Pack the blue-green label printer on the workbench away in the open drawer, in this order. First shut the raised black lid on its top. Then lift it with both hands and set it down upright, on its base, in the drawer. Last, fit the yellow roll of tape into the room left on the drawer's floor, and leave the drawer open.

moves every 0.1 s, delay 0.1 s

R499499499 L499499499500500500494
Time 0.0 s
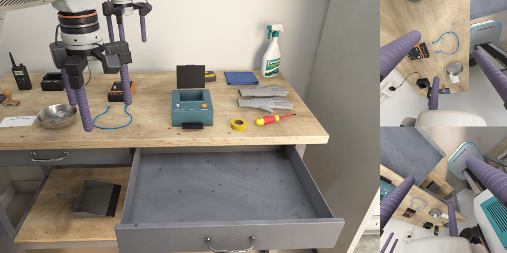C534 R452576373500600500505500400116e435509276 L442580498500600500505500400116e409491408

L502501502500500499500
L508504507501500498478
L518508515502500497500
L529513523502500495482
L535517529502500494500e518515530
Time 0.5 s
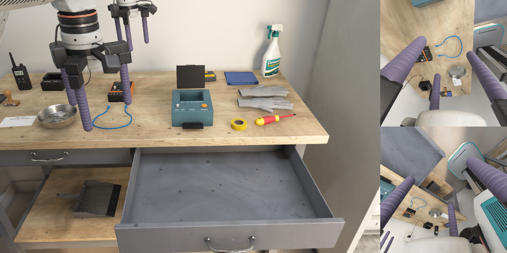C534 R452576373500600500505500400116e435509276 L448583503503600501505501400088e411492412

L537518532503500493481e520518530
L538518532503500493500
L537517531504500493480
L537517531504500492500
R498499498 L538517531504500492481e516526531
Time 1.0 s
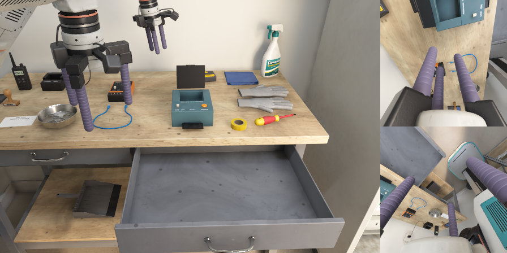C534 R453576373500600500505500400116e435509276 L469594521515599506505505400040e419501429

L538517532503500493500e517530531
L539518532503500493484
L538517531504500492500
L536516530504500492492
L529512524503500494500
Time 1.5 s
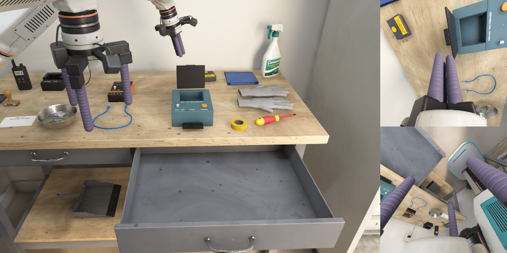C534 R453576374500600500505500400116e435509276 L490604539527596511506510401009e426516447

L519508515502500496500
L510502507502500497500
L503499502
hold
hold
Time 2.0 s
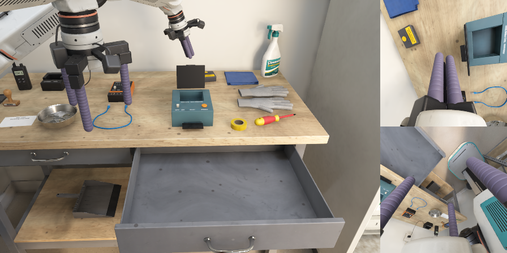C534 R452576373500600500505500400116e435509276 L497608546531594513507512401008e427525455

hold
hold
L498498498
L497497497
hold
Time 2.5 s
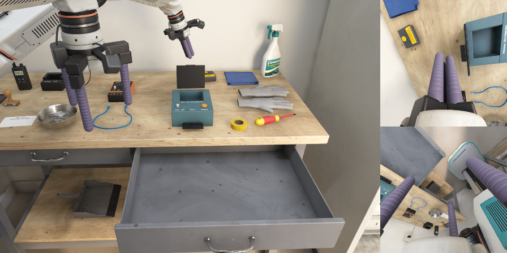C534 R452576373500600500505500400116e435509276 L497608546531594513507512401008e427525455

hold
hold
hold
hold
hold
L499498498
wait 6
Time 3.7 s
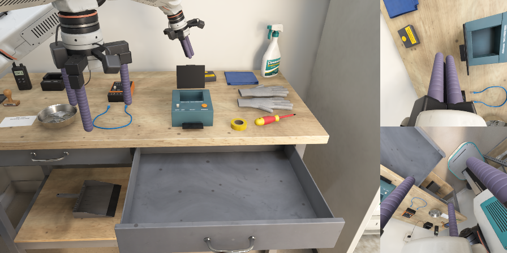C534 R452576373500600500505500400116e435509276 L497608546531594513507512401008e427525454

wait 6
L499504497
L499510494
L499516488e508505493
L499518482e510503487
L499513473
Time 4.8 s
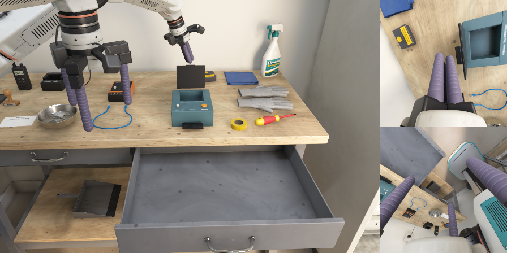C534 R452576373500600500505500400116e435509276 L497614542531594513507512401008e429525453

L500507466
L500503462
L500504462e505491474
L500508463e506495475
L500514466e507498479
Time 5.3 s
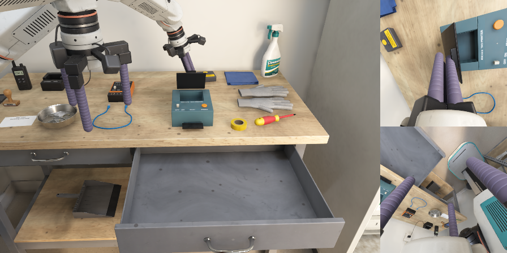C534 R452576373500600500505500400116e435509276 L498618524532594514507512401008e431518439

L500520471e507502485
L499523476e507505490
L499523482e507508495
L499520488e507509499
L499517493e506509502
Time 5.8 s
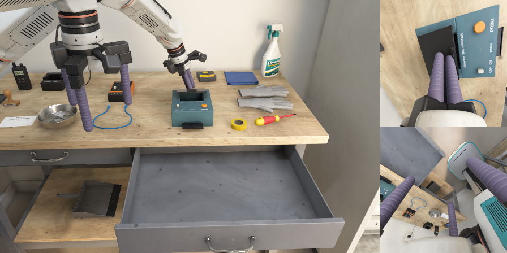C534 R452576373500600500505500400116e435509276 L499630511531594514507512401008e434518431

L499514496e505509503
L499511498e505509503
L499510499e505509504
L499512499e505509504
L499512499e504508503
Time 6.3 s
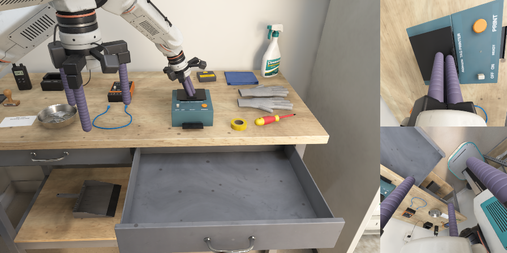C534 R452576373500600500505500400116e435509276 L499635510532594514507513401008e436521432

Le503507503
hold
hold
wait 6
R503504507502501500496 L498507500
R508511514504502499485 L498502502
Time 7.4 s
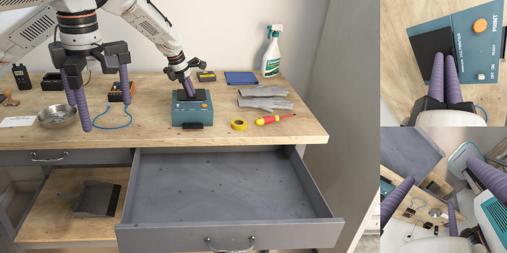C534 R452576373500600500505500400116e435509277 L499635510532594514507513401008e436521432

R514519523508503498500 L498492506
R517525531511504498488 L498482510500500500510
R519529536513505498500 L497479513499500500500e498500507
R520530537514506497488 L496484516497500501518e500506514
R521531537514506497500 L497493520496501501500e500512524
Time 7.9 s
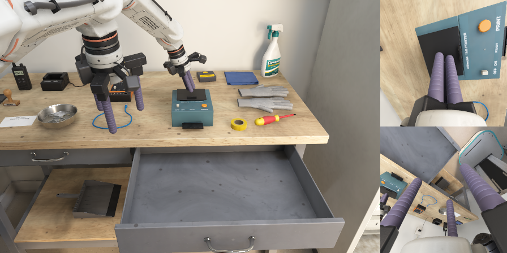C534 R460588388503599515499515401088e443518280 L499630514531594513507511401009e434519434

R522531538514505497488 L497500524495501501515e499517531
R523532539514505497500 L497504525495501501500e499521533
R523531539514506497489 L497503526495501501517e498522533
R522530538514506497500 L497502525495501501500e497525533
R522530537514505496488 L496501524495501501516
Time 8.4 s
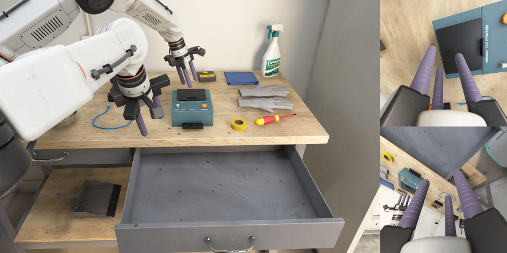C534 R473605409509592538490539408051e453535288 L497631528529596503505502400058e432527449

R522530537514505496500 L496502523495501501500
R523530537515506497488 L497501523495501501506
R523530537515506497500 L497501517496501501500
R523530537514506497489 L498500511
R523529537514506497500 L499499504
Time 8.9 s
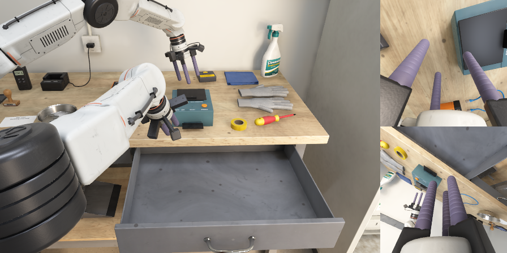C534 R485622431518579558483561423027e458553297 L496632541526596493503492400080e428540465

R522528536514505497492 L498498499500500500500
R521527534514505496500
R520526532513505496491
R515519524510504497500
R509511515506503498500
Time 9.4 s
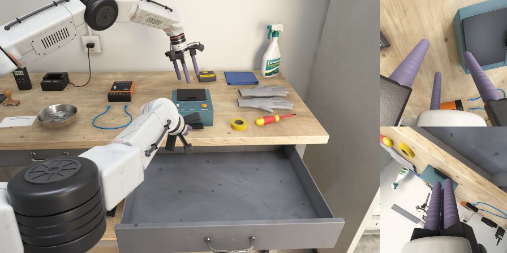C534 R497638451527562573480578441008e457575311 L496632542526596493503492400080e427542467

R505504506504502499500
hold
R499498498
hold
hold
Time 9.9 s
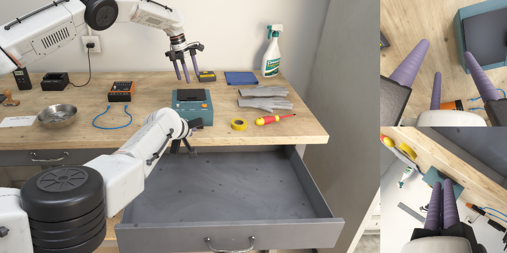C534 R500642455530557576479582447008e456581314 L496632542526596493503492400080e427542467

hold
R498498498
R497498497
hold
hold
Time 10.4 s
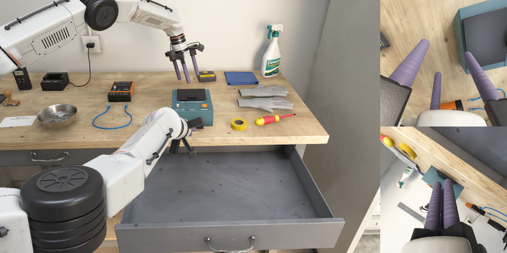C534 R499641455530557576479582447008e456581313 L496632542526596493503492400080e427542467

hold
hold
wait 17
R498500501 L499504498
R499502503 L499512497
R499506506 L499522495
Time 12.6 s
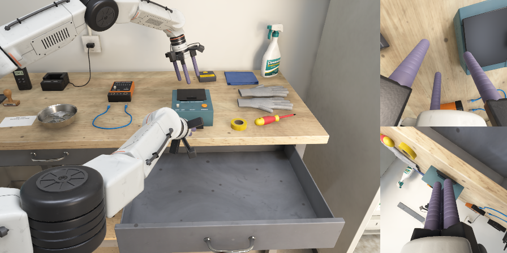C534 R499642456530557576479582447008e456581314 L496634542526596493503492400080e428542467

R499508509 L499528494
R499507510 L499525490
R499505509 L499517486e508507494
R498503507 L500507480e509498487
R498501505 L499501475e508491485
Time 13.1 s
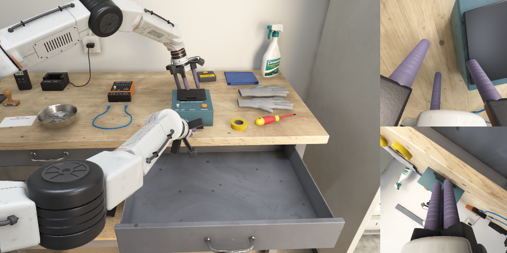C534 R500646461530557576479582447008e453584320 L496647537526596493503492400080e430546465

R497499504 L500499469500500500500e508488482
R498498503 L500498468e508488481
R499498504 L501497471e506491485
R498498506 L501497476e505495489
R497499507 L500498483e504499493
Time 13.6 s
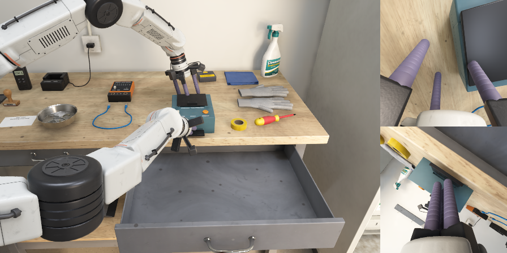C534 R500646465530557576479582447008e452584324 L497647524526596494503493400080e434537455

R497498507 L499498489e502502497
R496496509 L500496489e501502499
R495492511 L501492488e500499499
R494483510 L501484488e499495498
R492474510 L501476487e497492498
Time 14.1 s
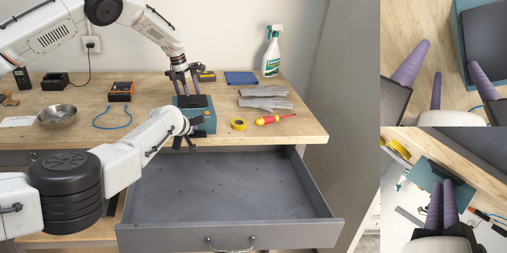C534 R501646466531559575478581446008e451584326 L497646523526597496507494400079e435534452

R491474509 L500476486e497494500
R490479509 L500482486e498498502
R491487510 L501490487e499501504
Le500504504
hold
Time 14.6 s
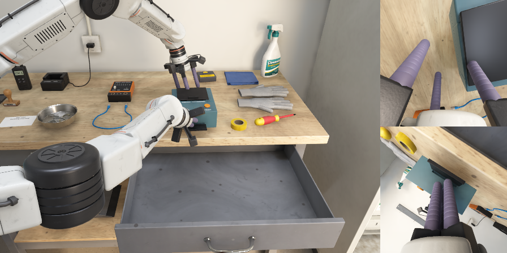C534 R501639465531559575478581446008e452579325 L497638523526597496507495400079e434530450

hold
hold
hold
L501496487
hold
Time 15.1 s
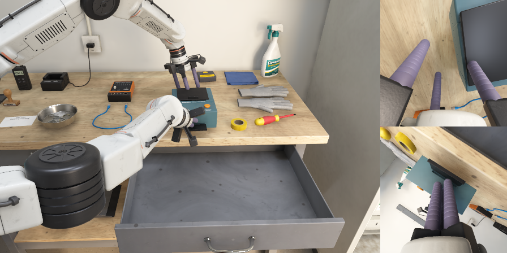C534 R501639466531559575478581446008e452579326 L497638523526597496507495400079e434530450

hold
hold
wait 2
R488492503501499499500 L503496480497507499500
R485492494500501500500 L506495471497510499500
R481491483498503501500 L510494459497515500500
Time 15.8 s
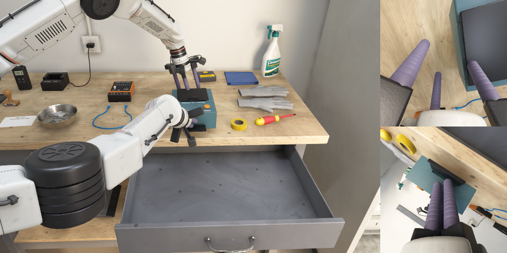C534 R500639464532560573477580445008e452578325 L497639521526597496504494400079e434530449

R477491473497505502500 L513493448497520500500e505497488
R475490469496507503500e506486480 L514493440496522499500e505495484
R476492469496507504500 L513494437496522499500
R478492471496507504500 L512495436496522500500
R480493473496507503500 L512497436496522501500
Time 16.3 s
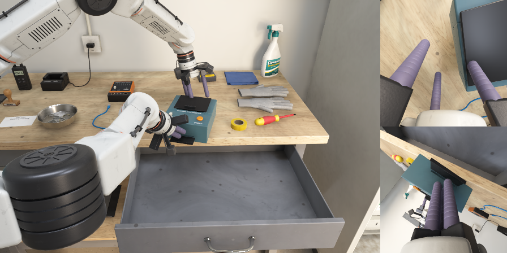C534 R490637443539569561463573442008e457568310 L505637499523597489473496404079e436525440

R482495474496507503500 L510499434495522501500e506500483
R485498473496508503500 L508501433495521501500e506501482
R487498474497508503500 L507503432495521501500e506502482
R489498475498508503500 L505504432495520502500e506504483
R491499475498508503500 L503505432495520502500e506504483
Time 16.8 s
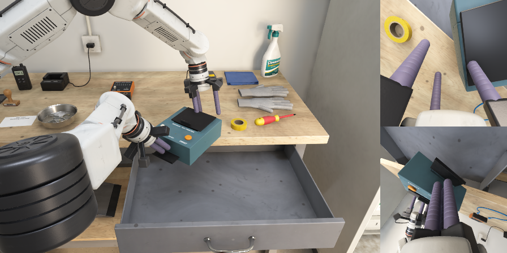C534 R479639423542579545447562441008e458558302 L513638470517597482439497421079e438523427

R493500477498508503500 L501506433495519502500e506505483
R496503482498509503500 L499509438495519503500e508510486
R498508489498509503500 L498515445495519504500e510516489
R500515497498509503500 L498522453496519504500
R502521504498509502500 L497528459496519504500
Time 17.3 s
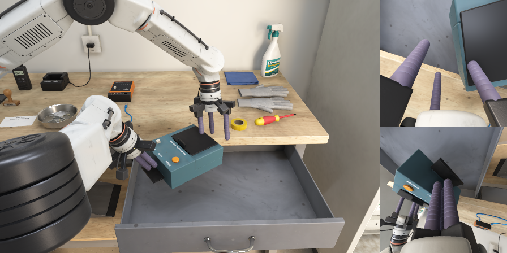C534 R470644410539587531432550446008e458554298 L519645443510597477416496446079e442525416

R504525507498510502500 L495532463496519504500
R506526508499510502500 L493533466497518504500
R508529510499509502500 L491536471497517504500
R510532511499509501500 L490539475497516505500e513540499
R512534511500509501500 L489541479498514505500
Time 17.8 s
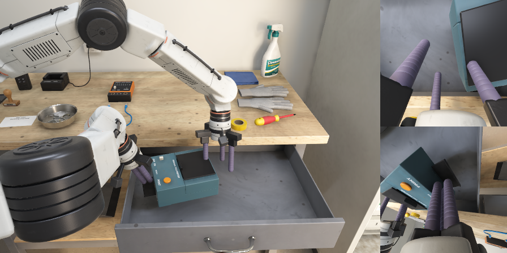C534 R466662413532593518419537455008e457564310 L523663428502597475402496478079e448539414

R513533510500508500500 L488540482498513505500
R514527508500506499500 L487533486498510505500
R514520504500505497500 L485526491499506504500
R515514501501503496500 L485519495499502504500
R515509499 L485514497
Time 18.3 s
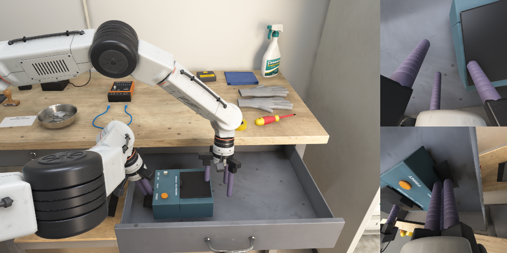C534 R465680417528595512413531462008e454577320 L524681422497597475400496497079e453555413

R517504498 L486509498
R517501498 L486506498
L486503499
hold
hold
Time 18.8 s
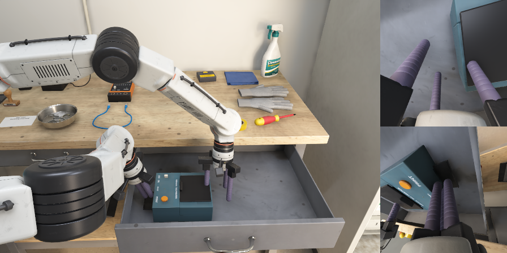C534 R465683417529595513413532462008e454580321 L524685422497597475400496498078e453559414

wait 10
R513500498 L488501499
R509500498 L492501499
R503499497 L498501500
R496498497 L505499500
R489490498 L511491500
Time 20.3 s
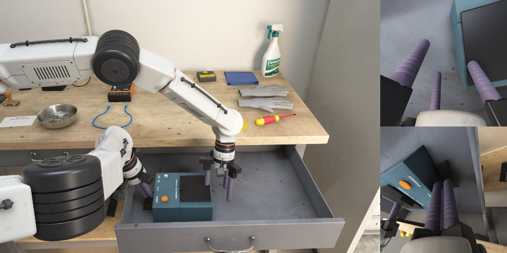C534 R465683417531594513414534463007e454579321 L524685422494596474400494498080e453562415

R485480498 L514479500
R487467496 L511466503e500498501
R489459493 L507456505e499486502
R491455487 L505452509e498482506
R491456480500500501506 L504453515501500500495
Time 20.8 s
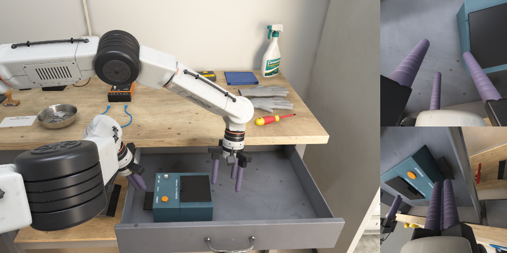C534 R459670416532594514414535463008e455570318 L531672423493596474400492497080e453560416

R492458475 L504458521502498500500
R492461471499500501515e504477471 L506463526504496499482
R492467465498501502500 L507471533507493497500
R492474459498501504526 L508476537510491496486
R492480454498500506500 L508479539512489495500
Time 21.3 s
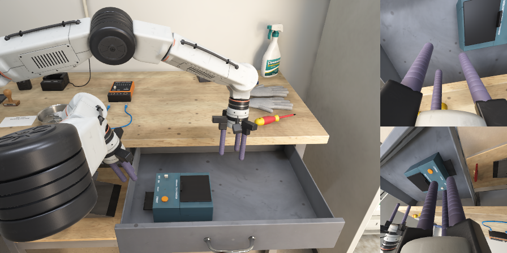C534 R455648401531594513413533463023e457555303 L535651437497598480401494490062e451549419

R493483451497500506537 L508481540512489495491
R493485450497500506500 L506484540511491496500
R493485451497500506537 L505488542509493496500e503510507
R492485452497500507500 L502495542506495497500
R493485454497500506523 L499501540
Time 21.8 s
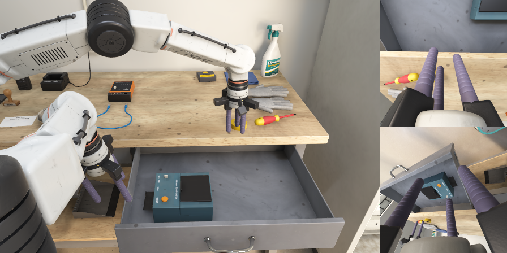C534 R452639376521597510410523462092e457548278 L539642460506600500404506473038e450546421

R494488462497500505500 L497503538
R495491473497500504500 L497504535
R497496485 L497503525
R499499493 L498501515
L498499506
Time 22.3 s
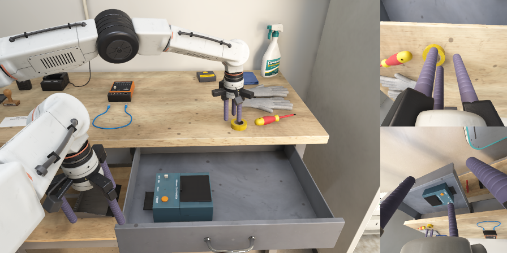C534 R450633359513599506409515461115e452545261 L538644479507600502405507471038e449554434

hold
R499499499
hold
hold
hold
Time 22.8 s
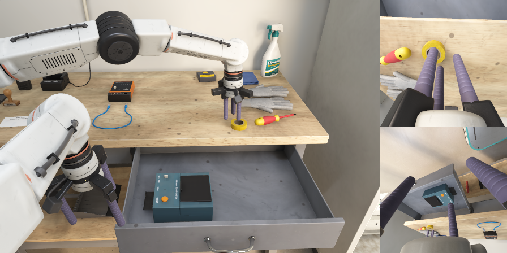C534 R450633358513599505409514461115e452544261 L538644481507600502405507471038e449555435

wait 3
L498502499
L498506500
R500500500 L498511501
L499514501
R499499499 L498516501
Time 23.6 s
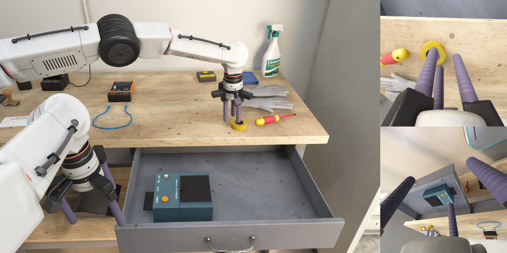C534 R450633358513599505409514461115e452544261 L538647482507600502405507471038e449558436

L498513500
L497509498
L497504498
L498501498
hold
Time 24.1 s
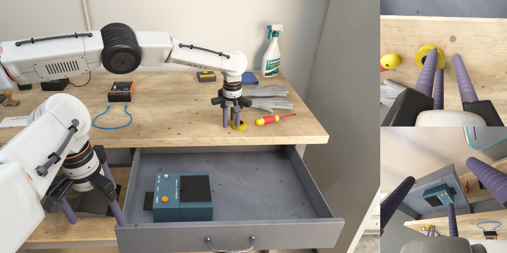C534 R450633358513599505409514461115e452544261 L538655482507600502405507471038e449563437

hold
L497498498500500500474
hold
hold
hold
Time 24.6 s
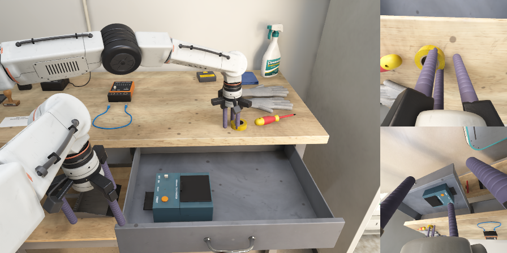C534 R450633358513599505409514461115e452544261 L538655482507600502405507471033e449564437

hold
hold
L498497499
L498489499500500500492
L497481498
L497478498
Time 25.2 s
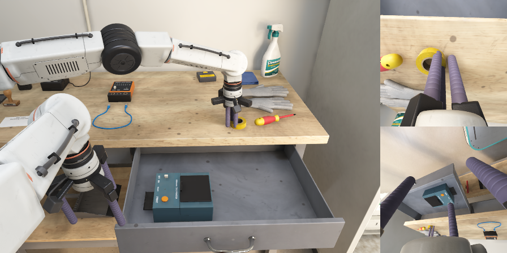C534 R450633358513599505409514461115e452544261 L539653482507600502405507471018e449563437

L497480498
L497487498
hold
L498499499
hold
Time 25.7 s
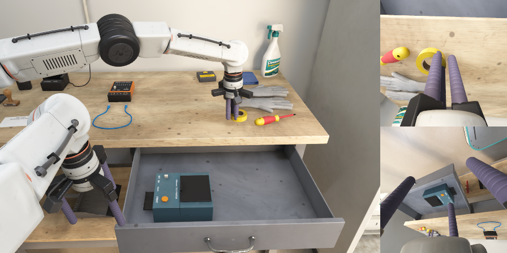C534 R450633358513599505409514461115e452544261 L538646482507600502405507471017e449557437

hold
hold
hold
L497498498
L497498498
hold
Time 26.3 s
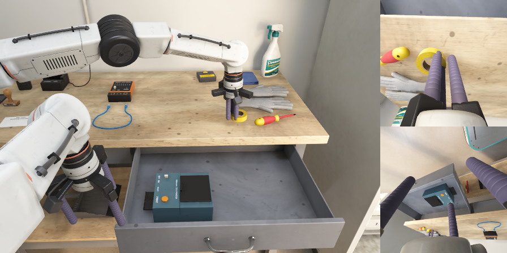C534 R450633358513599505409514461115e452544261 L538646482507600502405507471017e449558437

hold
L497498490
L496498480e503491481
Re501505499 L494496467e503482470
L493496455
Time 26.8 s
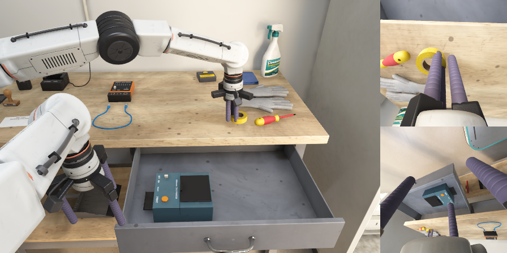C534 R450633359513599505409514461115e452544261 L538646478507600502405507471017e449554432

L493497449
L492498448
L492501449
L492505451e499495466
L491515454500500501500
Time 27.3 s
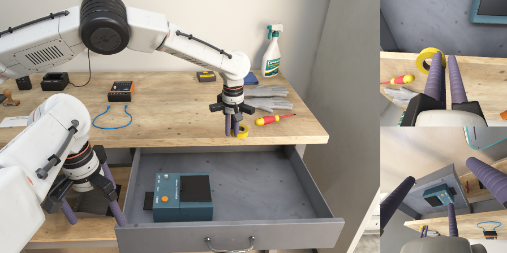C534 R450633358513599505409514461115e452545261 L535646452507600502405507471017e449541412

L490524457500500502500
L490530461499500502500
L490534465499500502500
L492539471499500502500
L494543477e507532491
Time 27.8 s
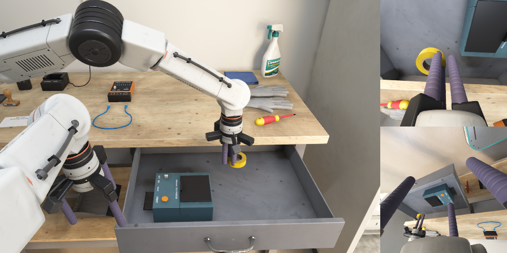C534 R450633358513599505409514461115e452545260 L531660429504600502404504471017e449544398

L497546483e507536495
L499546488e507539500
L499540493e507537504
L499532495e505532504
L499522497
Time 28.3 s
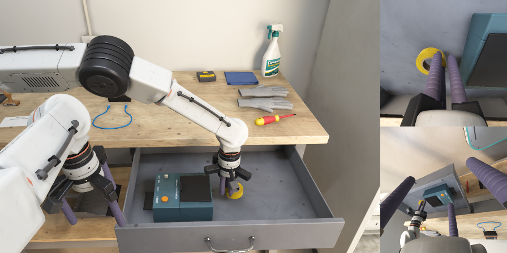C534 R450633358513599505409514461115e452545260 L530685420502600501404502471017e453561396

L498515499
L499507500
L499504500
hold
L499499500
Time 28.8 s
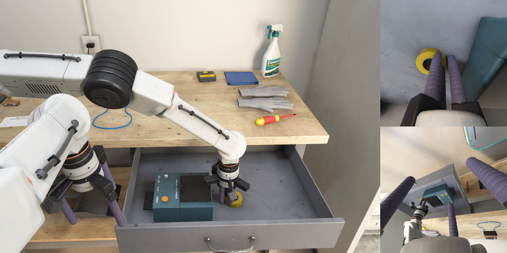C534 R450633358513599505409514461115e452545260 L530693420503600501404503471017e453568397

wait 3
L499499500
L500500501
L500500502
hold
hold
L498500500500500500518
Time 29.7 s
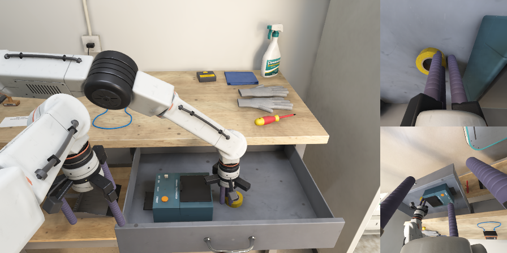C534 R450633358513599505409514461115e452545260 L530693420503600501404503471017e453569398

L498499500
hold
L499497500
L499493500
L498487500
L498477500
L497468500
L495460499e496473493
